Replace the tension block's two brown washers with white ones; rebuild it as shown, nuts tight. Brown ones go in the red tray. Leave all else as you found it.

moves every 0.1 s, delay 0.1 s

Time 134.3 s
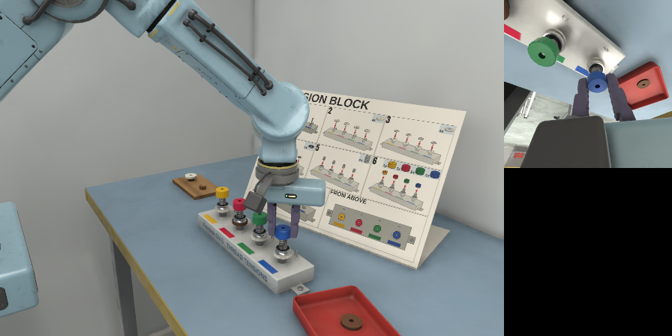C520 R513586410501600500596499472025e448489394

R504501505499557501500
R505501504499559501500
R506501502500558501500
R506501501500558501500
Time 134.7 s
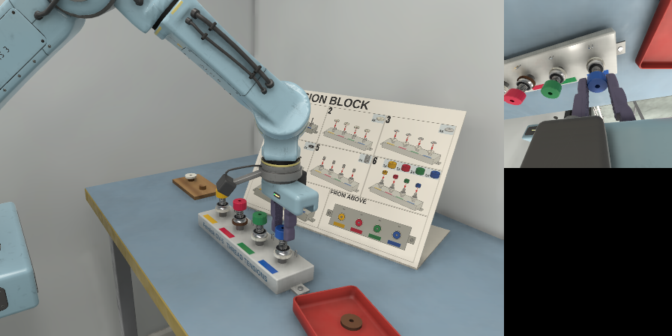C520 R515586412501600500541500409025e448488402

R506501499500558501500
R506501498500558501500
R506501497500558501500
R505501496500558501500
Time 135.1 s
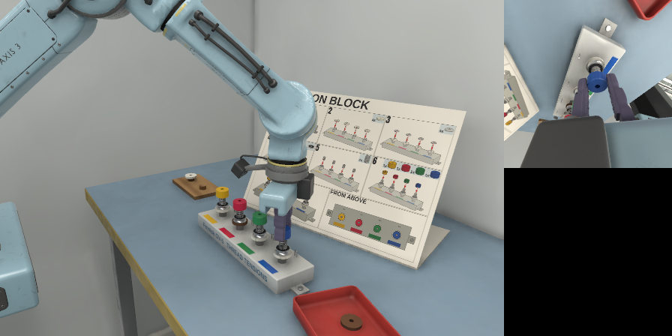C520 R517586412501600500456500410025e450490411

R504501495500558501500
R502501494500557501500
R501501493500558501500
R500501493500558501500
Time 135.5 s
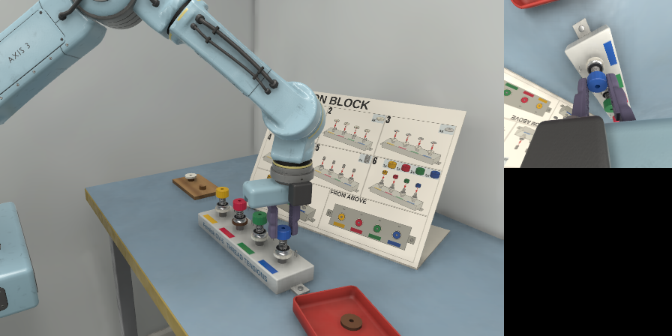C520 R519586410501600500403501477025e451492420

R498501494500558501500e502506515
R497501494500558501500
R496501495500559501500
R495501496500557501500
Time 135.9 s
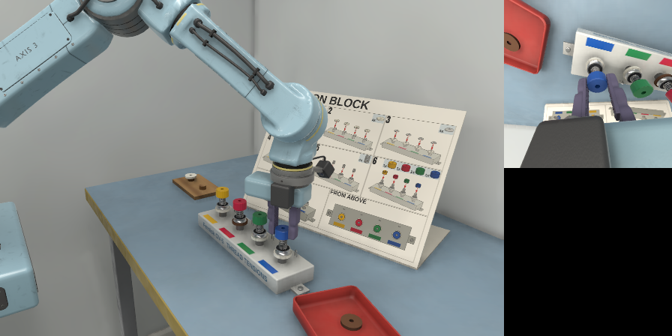C520 R518586407501600500420500560025e451495427

R494501497500557501500
R494501498500558501500
R493501500500558501500
R494500501499558501500
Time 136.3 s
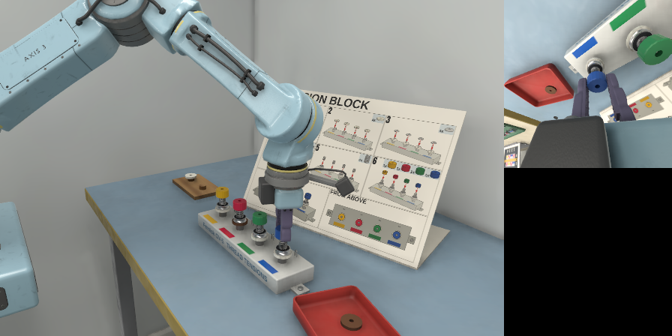C520 R516587406501600500495500600025e451499437

R495500502500550501500
R497500502500534500500
R498500501499519500511
hold
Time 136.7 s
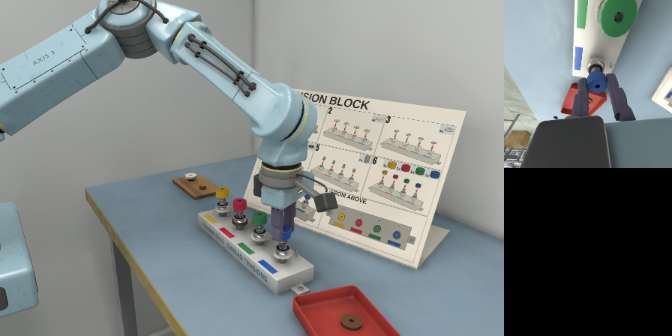C520 R514587407500600500561500579025e450504446

R500500500500502500500
hold
hold
R500500500500499500500
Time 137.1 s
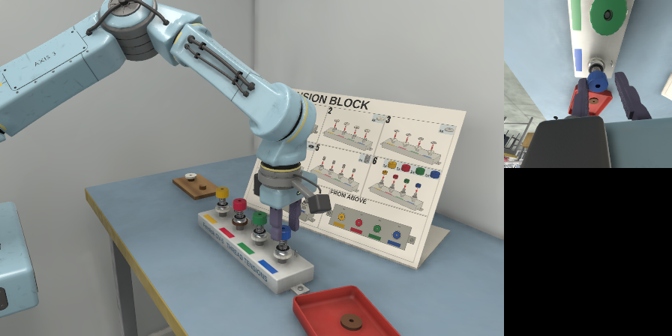C520 R514587407500600500567500574036e450505447

hold
hold
R500500497500488500500
R500500495500474500500
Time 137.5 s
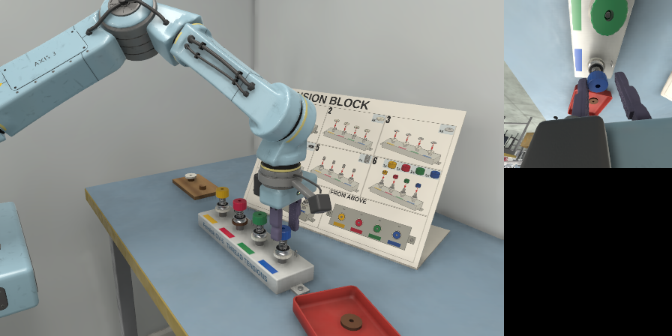C520 R514587407500600500565500576036e450505447

R503500494500459500500
R507500497500448500500
R509500499501443500500
R509500501501442501500
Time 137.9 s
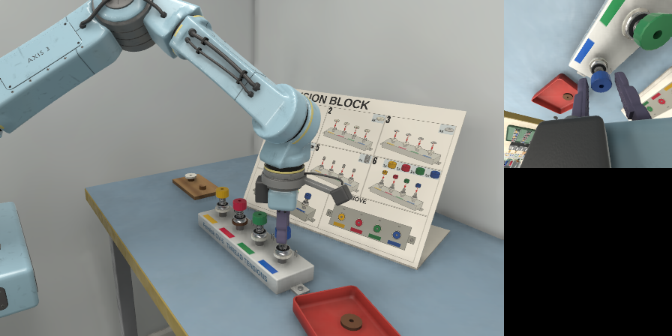C520 R516587405500600500504500600036e451500439

R508500502500442501500
R508500504500442500500
R507500506501442500500
R505500507501442500500
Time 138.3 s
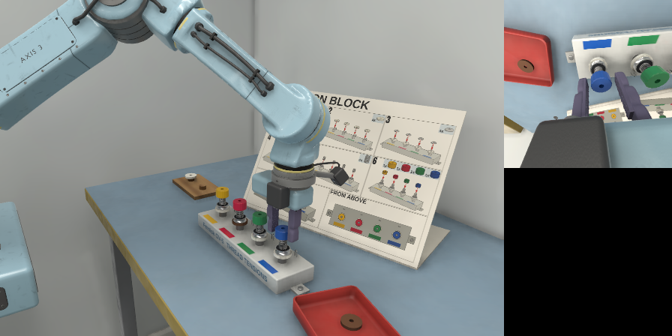C520 R519587406500600500426500567036e452497430

R503500508501442500500
R501500509500442500500
R500500509500442500500
R498500509501442500500
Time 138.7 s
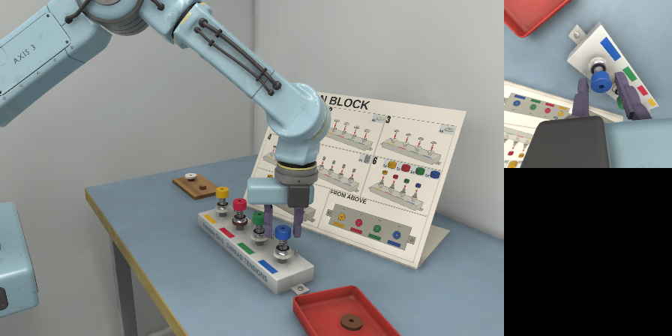C520 R520587410500600500401500486036e452494422

R495500507501442501500
R494500506500442500500
R493500506500442500500
R492500504501443500500
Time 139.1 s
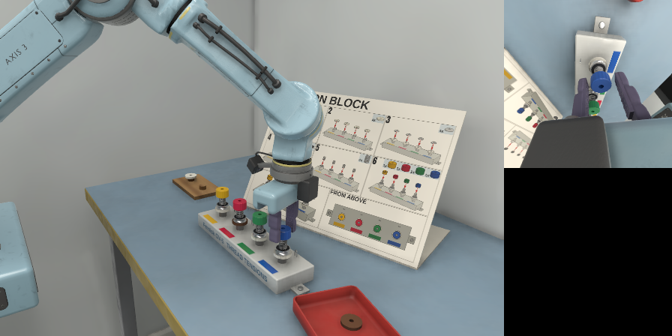C520 R518587413500600500448500415036e451491415

R492500502501442500500
R491499500500443500500
R491500498500442500500
R492500496501442500500
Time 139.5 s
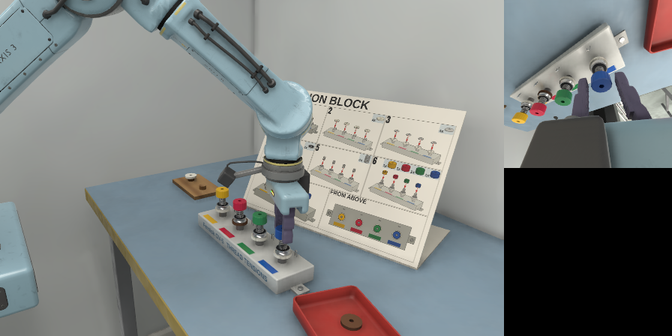C520 R515586413500600500531500405036e449489407

R493500494501442500500
R494500493501443500500
R496500492501444500500
R498500491501445500500
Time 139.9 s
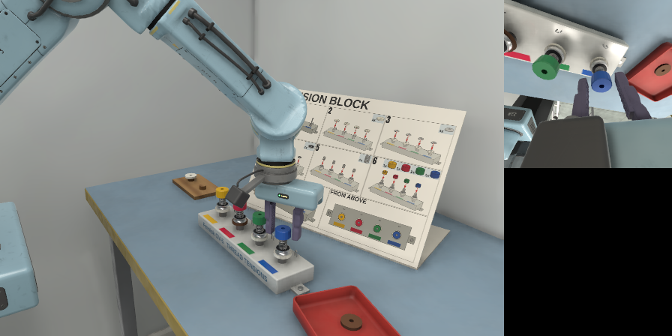C520 R512587411500600500593500463036e448488397

R500500492500445500500
R501500492500446499500
R503500493501447500500
R504500493501448500500
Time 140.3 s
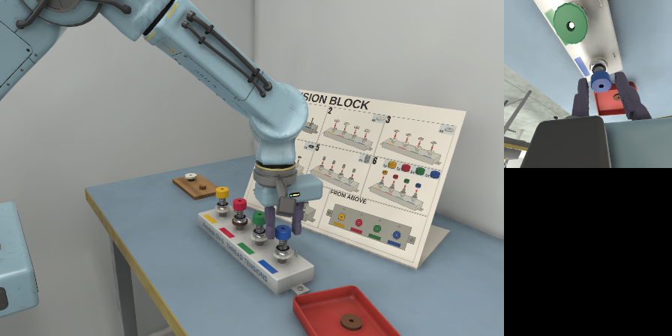C520 R512587407500600500590500543036e447489388

R505501496501455500500
R505500499500467500500
R505500501500481500464
R502501501500492500500
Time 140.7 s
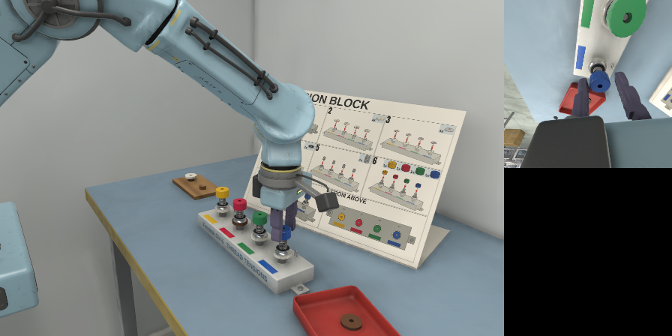C520 R514587406500600500551500586036e449493382

R501500501
hold
hold
hold
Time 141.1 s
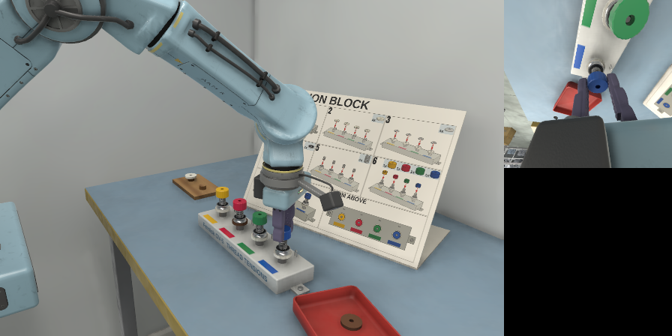C520 R514587406500600500548500588026e449494382

hold
hold
R499499501500512500500e499499499
R497499502500526500500
R497500503500539500500
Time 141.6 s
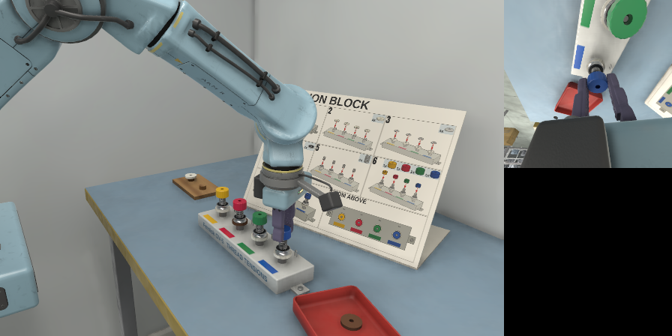C520 R514587406500600500554500584025e449494381

R497500505500549500500
R497500506500553500500
R498500506499554500500
R500500506499554501500
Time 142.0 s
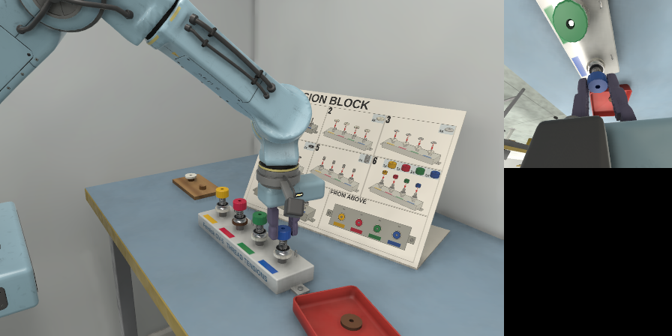C520 R513587408500600500595500531025e448490387

R501500506499555501500
R502500506499556501500
R504500505499558501500
R505500504499558501500
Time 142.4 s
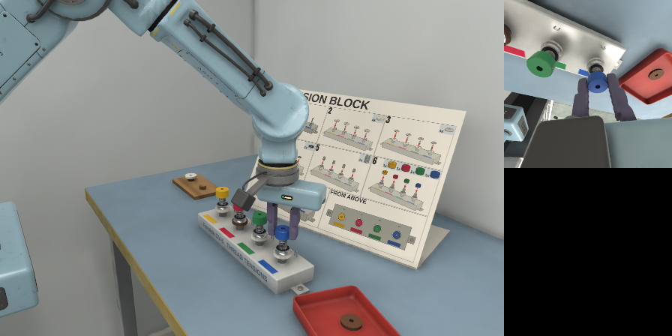C520 R513587410501600500587500451025e448488396

R506500503499559501500
R506500502499558501500
R507500501499559501500
R507500499499558501500
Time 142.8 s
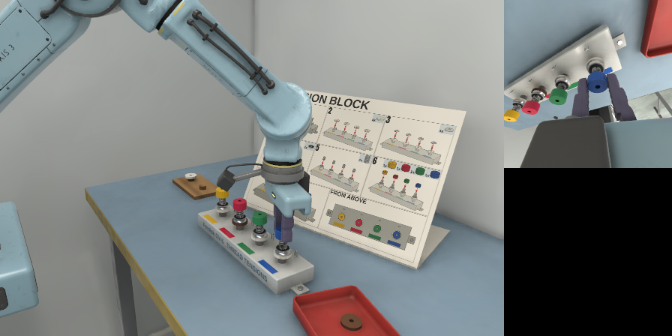C520 R515587412500600500517500402025e449489406

R506500498499557500500e503505516
R506500496499558500500
R505500495499558501500
R504500494499559501500
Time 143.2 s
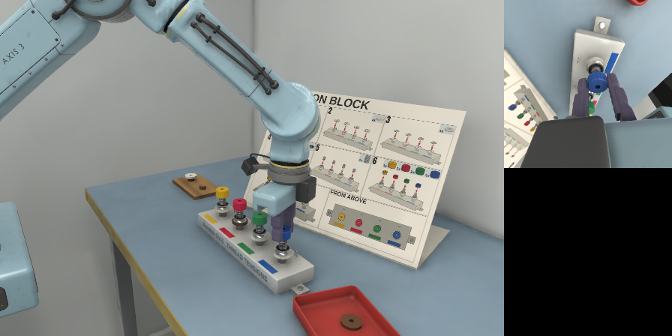C520 R518587412500600500436501423025e450491414

R502500494499559501500
R501500493499558501500
R499500493499557501500
R498500493499558501500
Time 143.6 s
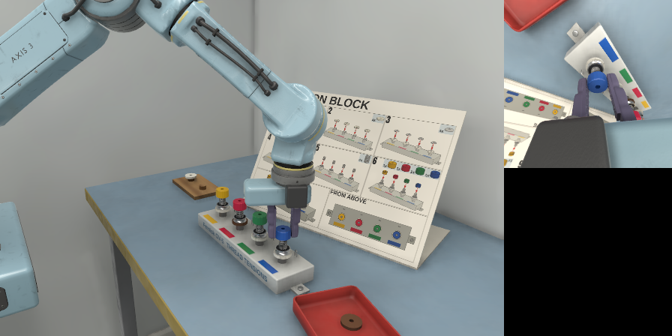C520 R519587409501600501400501501025e451493422

R497500494499558501500
R495500495499558501500
R494500496499558501500
R494499497500558501500
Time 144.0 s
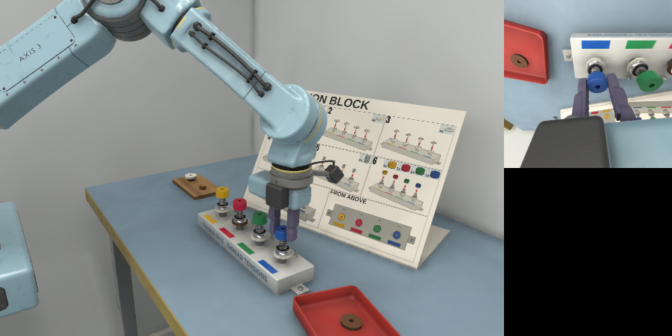C520 R518587407501600500436500577025e451496431

R493499499500558501500
R493499500500558501500
R494499501499557501500
R495499502499548500500e499511518
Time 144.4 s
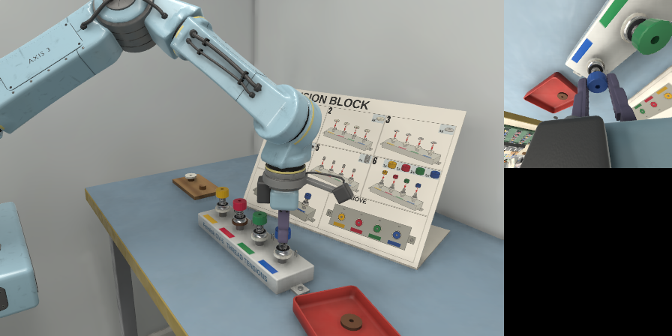C520 R515587406500600500519500598025e451501441

R497499502499533500510e499509514
R498499501500518500500
Re500505507
R500500501500501500500
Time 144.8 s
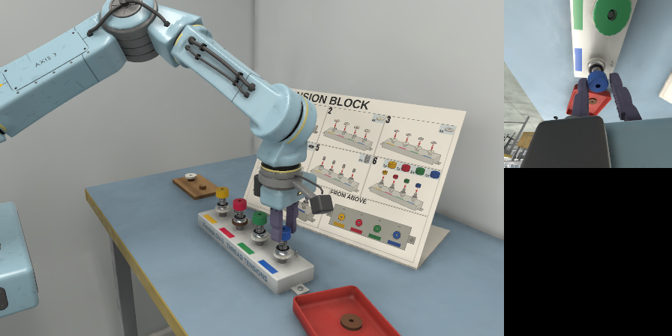C520 R514587407500600500566500575034e451505447

hold
hold
R500501497500487500500
R500501495500473500500
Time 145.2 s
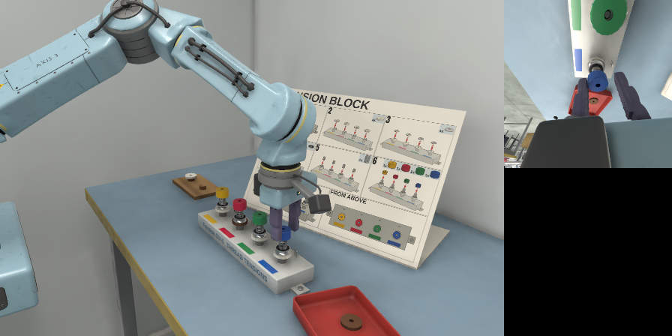C520 R514587407500600500567500574036e451506448

R503501494500459500500
R507500496500447500500
R509500499500443500500
R509500501500442500500
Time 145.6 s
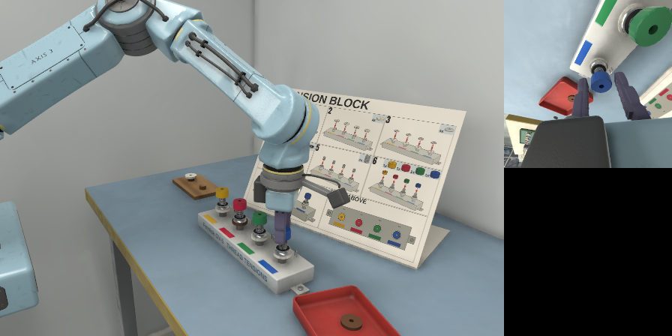C520 R515587405500600500515500599036e451502441

R508500503501442500500
R508500504501443501500
R507499506500443500500
R505500507500442500500
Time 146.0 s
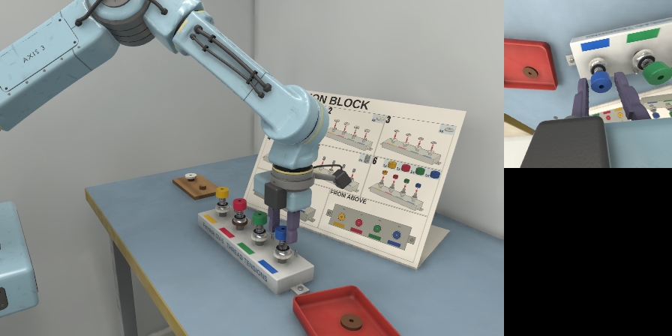C520 R519587406500600500434500575036e452498431

R503500508501442500500
R502500508501442500500
R499500509500442500500
R497500509500443500500
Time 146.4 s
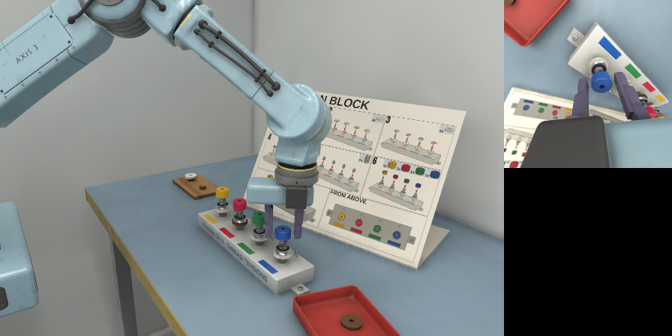C520 R520587409500600500400500497036e452494423

R496500508500442501500
R495500506500442500500
R493500505501442500500
R491499504501442500500
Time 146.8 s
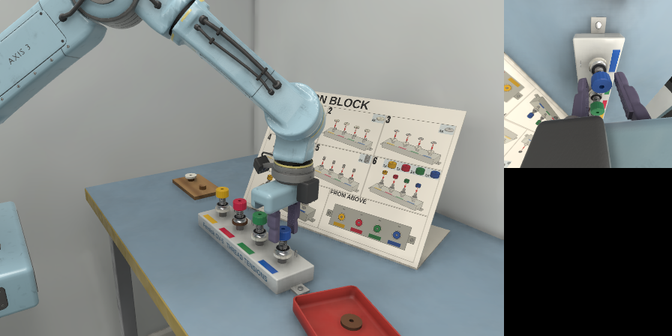C520 R519587412500600500438500421036e451492416

R491500502500443500500
R491500501500442500500
R492500498501442500500
R492500496501442500500
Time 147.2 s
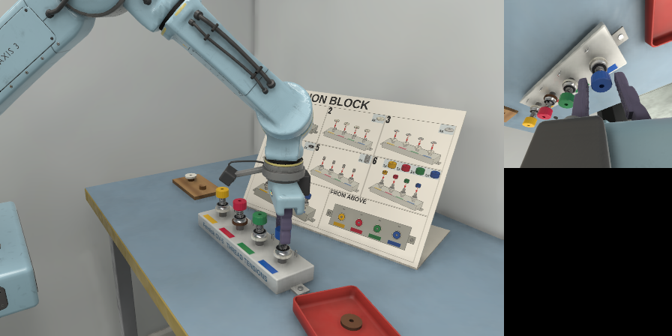C520 R515587413500600500521500402036e449489408

R493500494500442500500
R494500493500442500500e497500474
R496500492501443500500
R498500491501445500500
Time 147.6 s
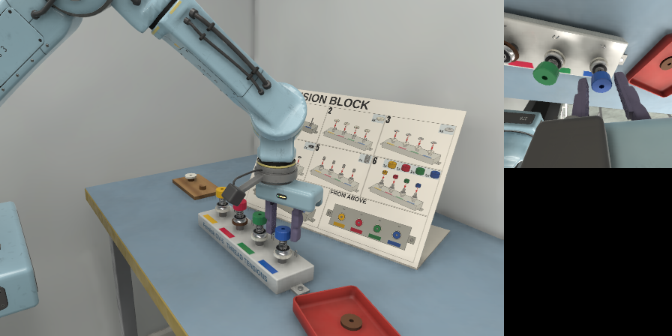C520 R512587411500600500589500454036e448488398

R499500492501445500500
R501500492501446500500
R503500492501448500500
R505500494500447500500
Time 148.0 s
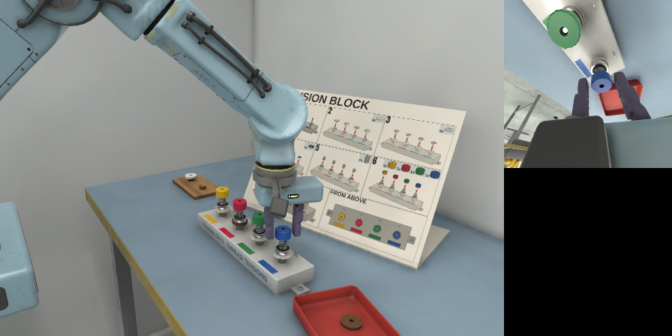C520 R512587407500600500594500534036e448490388

R505500496500455500500
R505500499501467500500
R504500501501481500464
hold
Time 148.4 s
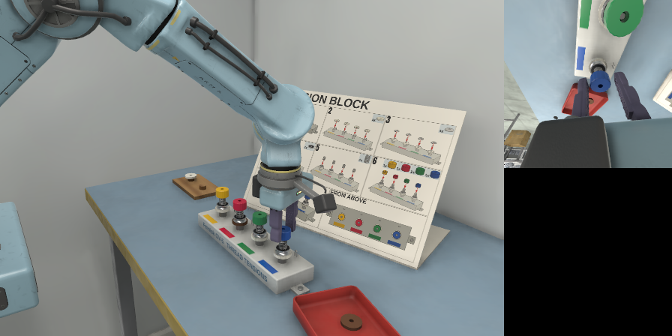C520 R514587406500600500554500584036e449493382

R501500501
hold
hold
hold
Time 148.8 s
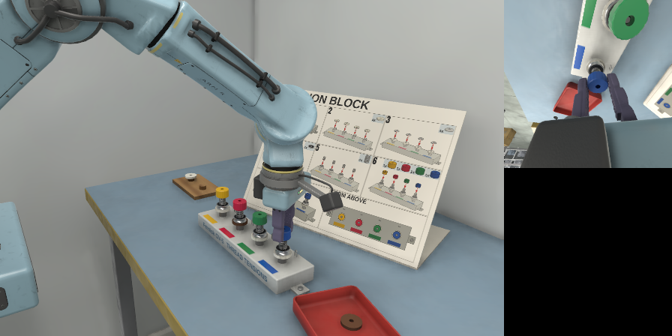C520 R514587406500600500548500588026e449494381

hold
hold
R499500501500512500500
R498500502500526500500
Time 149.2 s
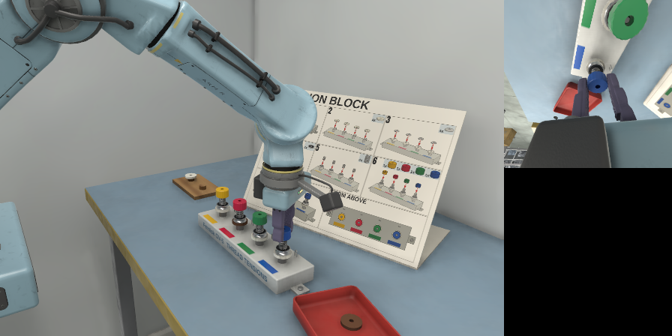C520 R514587406500600500550500587025e449494381

R497500503499539500500
R497500504499548500500
R498500505499553500500
R499500506499554501500
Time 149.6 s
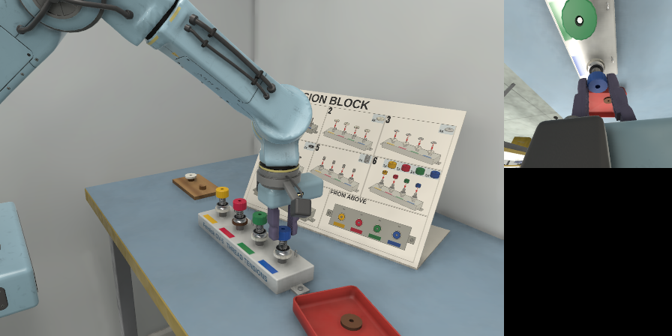C520 R513587408500600501591499541025e448491386

R500500506499554501500
R501500506499555501500e501497519
R502500505499557501500e502499519
R503500505499557501500
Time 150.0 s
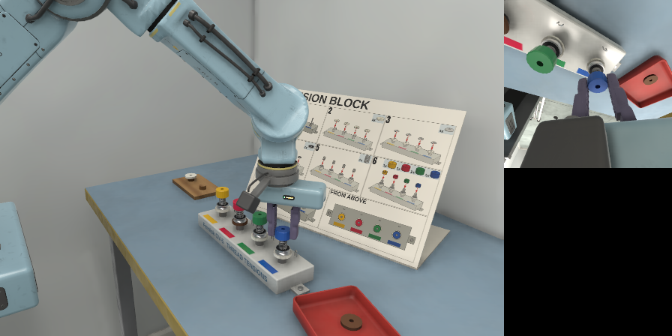C520 R513587410501600501592499461025e448489395

R505500504499558501500
R505500503499558501500
R506501502499559501500
R506501500499558501500
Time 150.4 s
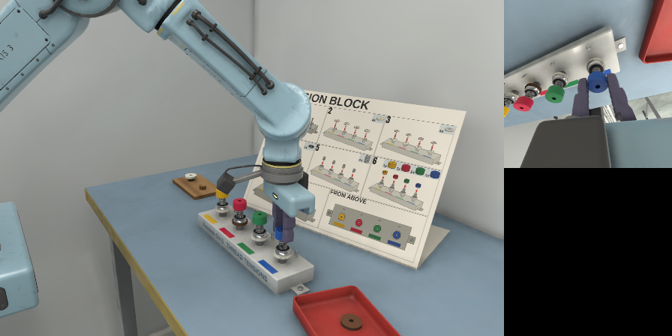C520 R515587412501600500529500404025e449488404

R506501499499558501500
R506501498499558501500
R505501496499558501500
R504501495499559501500
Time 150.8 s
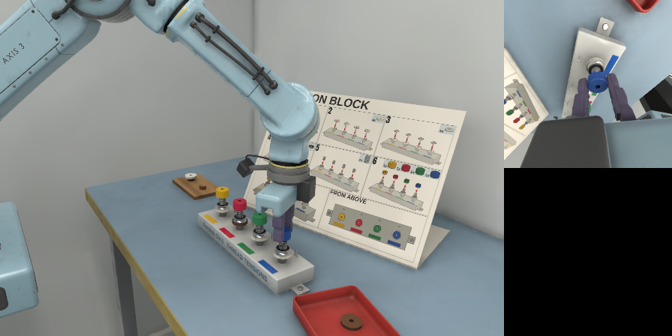C520 R518587412500600500444501417025e450490413

R503501494499558501500
R502500494499558501500
R501500494499558501500
R499500494499558501500
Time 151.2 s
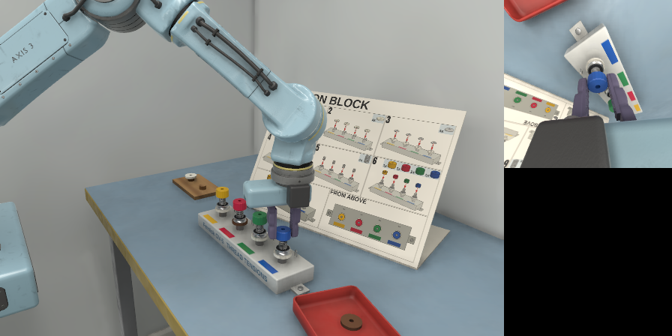C520 R519587409501600500401501490025e451493421

R498500494499558501500e501507516
R497500494500558501500
R496500495500558501500
R495500496500557501500
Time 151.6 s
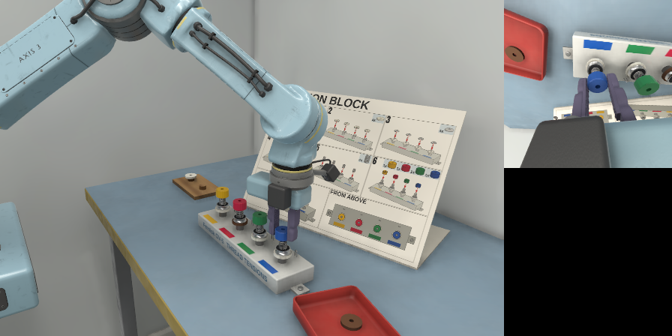C520 R518587407500600500428500570025e451496429

R494500498500558500500
R494500499499558500500
R494500500499558500500
R494500501499558500500
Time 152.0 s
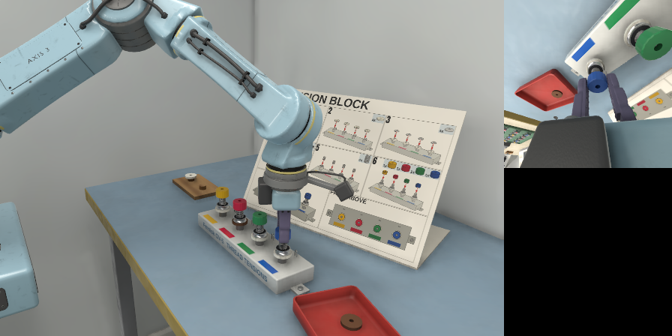C520 R516587406500600500508500600025e451500439

R495500502499548500500
R497500502499533500510
R499500501499518500500
R500500500500507501500
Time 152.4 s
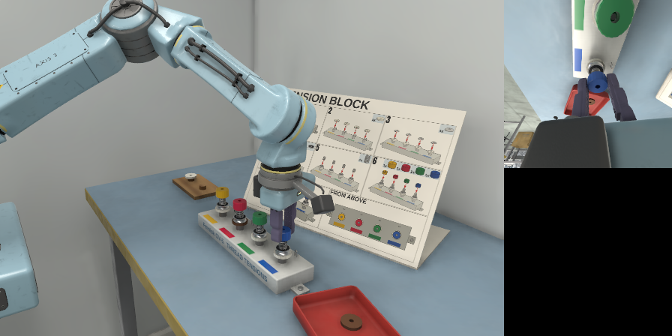C520 R514587407501600500564499576028e450506447

R500500501500501501500
hold
hold
R500500498500487500500
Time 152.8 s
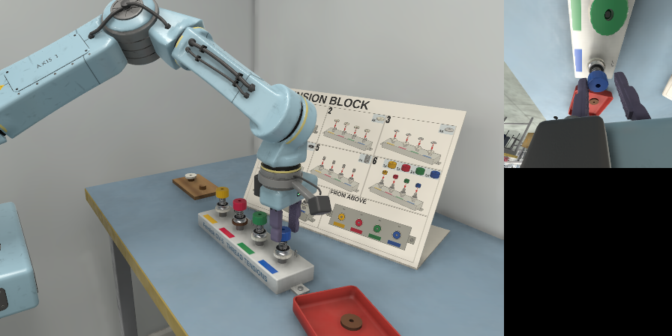C520 R514587407500600500567500574036e451507448

R500500495500473500500
R503500494500458500500
R507500496501447500500
R509501499501442500500
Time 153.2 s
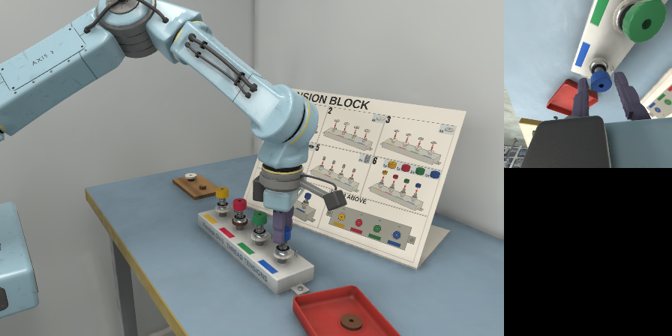C520 R515587405500600500526500597036e451503443

R509500500500442500500
R508500503500441500500
R507500504501442500500
R507500506501443500500
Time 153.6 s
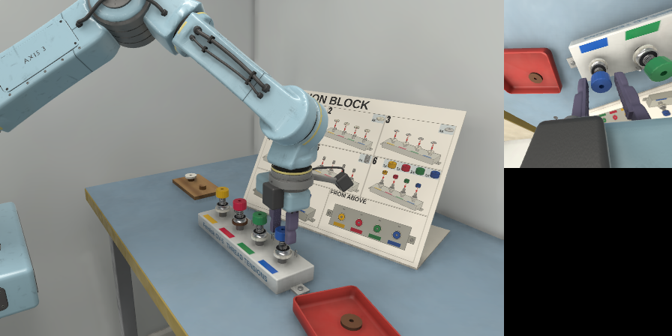C520 R518587406500600500442500582036e452498433

R506500508500442500500
R503500509500442501500
R501500508501441500500
R499500508501443500500
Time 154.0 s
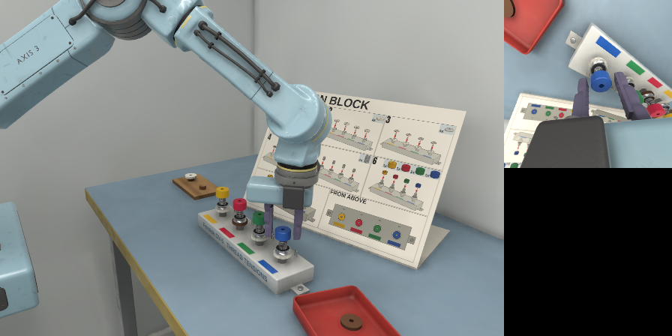C520 R520587409500600500400500507036e452496425

R498500509500443500500
R496500509500442500500
R494500506501441500500
R493499504501442500500
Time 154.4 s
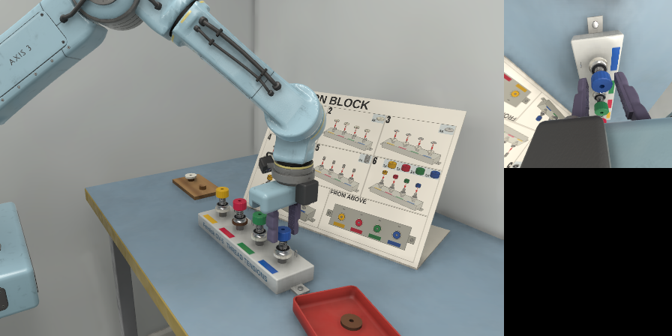C520 R519587412500600500430500428036e451493418

R492500504500443500500
R491500502500443500500
R491500500500442500500
R492500498501442500500
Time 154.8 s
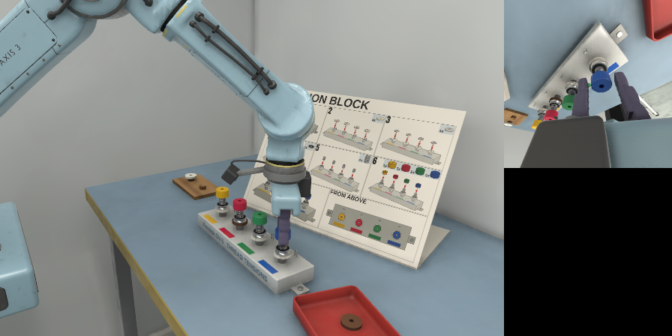C520 R515587413500600500510500401036e449490410

R492500497501442500500e497497474
R493500494501442500500
R494500492500442500500
R496500492500443500500
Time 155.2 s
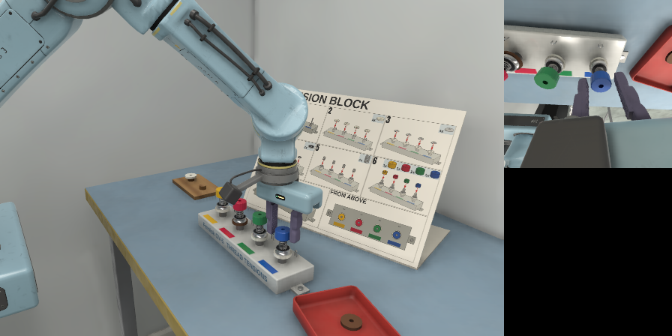C520 R512587411500600500583500444036e448488399

R498500492501445500500
R499500492501446500500
R501500492501446500500
R503500493501447500500
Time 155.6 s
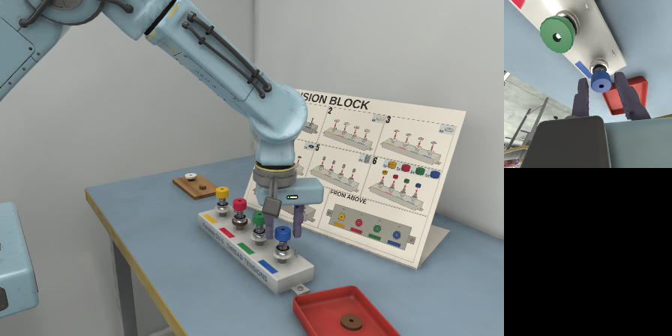C520 R512587408500600500597500524036e448489390

R505500493501448500500
R505500495501454499500
R505500499500468499500
R504500502500482500464
